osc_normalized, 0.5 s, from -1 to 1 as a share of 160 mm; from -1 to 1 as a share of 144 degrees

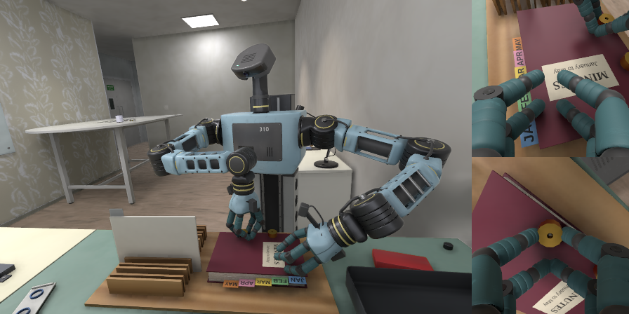R 370 55 59, 0 0 -100, -82 57 0, 18, tips 18 -17 130, 19 17 131, -19 5 126, -19 -5 126. L 446 188 71, 5 -78 -62, -100 -7 0, 12, tips 18 14 131, 19 -14 131, -19 -14 131, -19 15 131. Base. Camera 896 298 438, -87 -43 -24, -43 90 -6

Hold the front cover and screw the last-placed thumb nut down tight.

[0.003, -0.001, 0.000, 0.000, 0.000, -0.010, 0.49, -0.001, -0.132, 0.049, 0.000, 0.190, 0.090, 0.000, 0.134, 0.069, 0.000, -0.135, 0.069, -0.002, 0.002, -0.002, 0.000, 0.000, 0.000, 0.79, 0.000, 0.000, 0.000, 0.000, 0.000, 0.000, 0.000, 0.000, 0.000, 0.000, 0.000, 0.000, 0.000, 0.000, 0.000]
